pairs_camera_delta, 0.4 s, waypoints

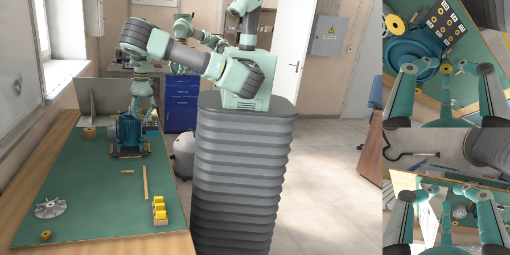R -68 -309 1514, -6 93 35, -11 35 -93, 31, tips 0 -23 147, 20 12 146, -20 12 147. L -214 -54 1154, -6 93 36, 100 7 -1, 30, tips 0 22 146, 19 -12 147, -20 -12 146. Base. Camera 576, 6 -93 -36

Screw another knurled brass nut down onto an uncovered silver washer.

R: position x=+0 y=+0 z=+0 grip=+1 thumb thumb_x=+0 thumb_y=+0 thumb_z=+0 index index_x=-1 index_y=+0 index_z=+0 middle middle_x=+0 middle_y=+0 middle_z=+0 | L: position x=+0 y=+0 z=+0 rotation rx=+3.8 ry=-56.9 rz=-21.6 grip=+2 thumb thumb_x=+0 thumb_y=+1 thumb_z=+0 index index_x=+1 index_y=-1 index_z=+0 middle middle_x=+0 middle_y=+0 middle_z=+0 | base forward=+0 left=+0 turn_left=+0.0
